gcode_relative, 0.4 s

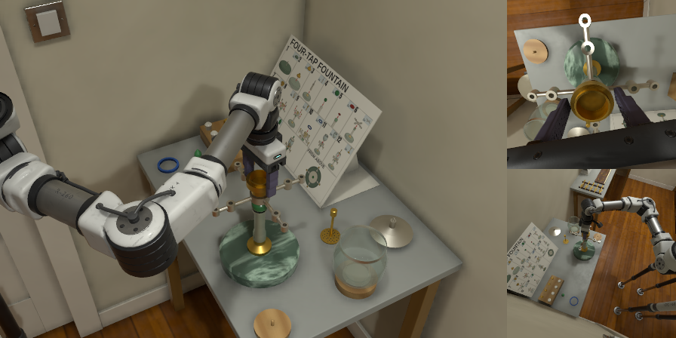R 705 -153 252, 0 0 -100, -8 100 0, 67. Base. Camera 251 -873 1063, 38 63 -67, 85 -52 0

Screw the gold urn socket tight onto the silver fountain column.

G91 G1 X-0.1 Y0.3 Z0.0 A0.1 B0.0 C2.2 S56.6
